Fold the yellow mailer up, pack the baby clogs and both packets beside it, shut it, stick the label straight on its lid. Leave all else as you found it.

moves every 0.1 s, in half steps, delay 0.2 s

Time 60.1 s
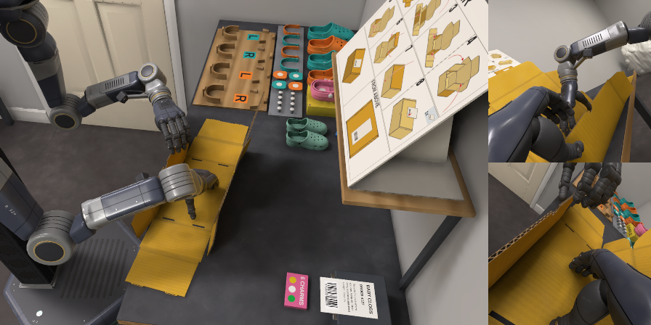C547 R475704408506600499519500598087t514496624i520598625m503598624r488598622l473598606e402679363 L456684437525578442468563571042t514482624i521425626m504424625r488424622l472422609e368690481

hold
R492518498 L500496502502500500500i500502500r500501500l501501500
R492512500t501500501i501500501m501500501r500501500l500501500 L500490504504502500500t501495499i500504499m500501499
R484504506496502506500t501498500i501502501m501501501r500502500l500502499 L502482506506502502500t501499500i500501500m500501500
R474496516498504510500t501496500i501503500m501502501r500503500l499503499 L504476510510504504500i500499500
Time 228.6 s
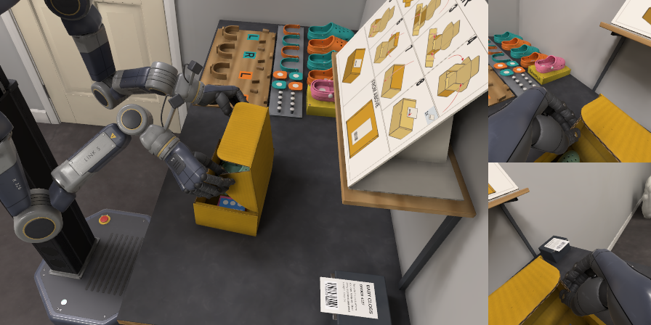C547 R495661390579559519524499403001t517539624i521557626m504553625r488550620l472551609e392671371 L505661441564559450438501422000t517463624i522445626m504449625r488451621l472451609e405672487

R477542510504496489500 L476542500491504491500
R479542507504496487500 L478542500491504491500
R481544505504496487500 L480542501492504491500
R485542504504494489500 L482540501492506491500
R489534506503494493500 L488532500493504493500
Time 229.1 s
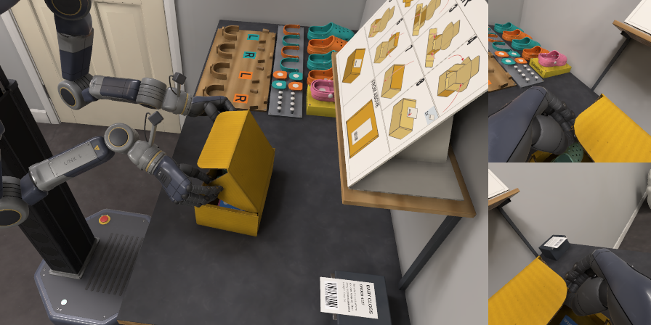C547 R488669391585547521525499403002t515538624i521557626m504553625r488550620l472551609e370672380 L499670443569547445438500422001t515463624i522445626m504449625r488451621l472451609e382671484

R493524505503496495500 L491522497495504497500
hold
hold
L499506494t501487496i498511496r500501500
Rt501511496i499489496
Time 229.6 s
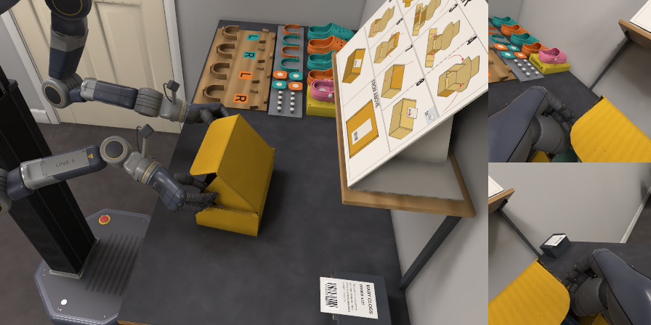C547 R486674391588541524526500403002t514538624i521556626m504554625r488550620l472551609e360669385 L497674444570541442436500423001t514463624i521445626m504448625r488451621l473452609e373668481

Rt502510496i499490496 Lt501490497i499509497m500502500
R501506506t501509497r500501501 Lt500497499i500503499m500501500r500499500
Rt501508498i499491497m501498499 L497504496t500501500i501499500m500499500l500499500
Rt501507498 Lt500502500i501498500m500497500r500497500l499498500
Ri499492497 L499504496t500503500i501497500m500496500r500496500l499497500
Rr500499500 Lt500504500i500496500m500495500r500495500l498494501
Rt501507498m500499499 Lt500510500i500489499m500488500r500485501l497479501
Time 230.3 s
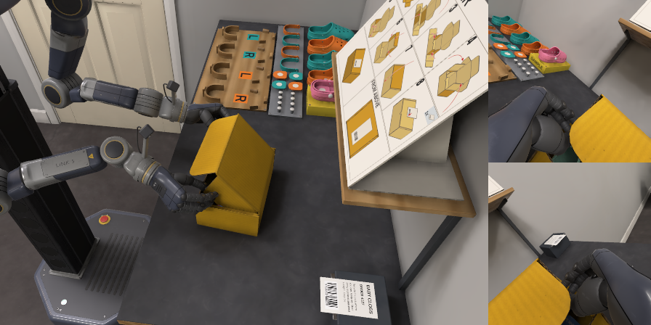C547 R486675391588541524526500404003t514537624i521556626m504553625r488551621l472551609e360669385 L497675443570542442436500423006t514465624i522443626m504446625r488450621l474451609e372668481

Lt501507500i499488499m500489500r500487500l498479500
Li499490498r500489500l498482499
Rm500499500r500499500 Li499494499l501495499
Rt501506498 Li500501500m500499500l501501500
Li500504501
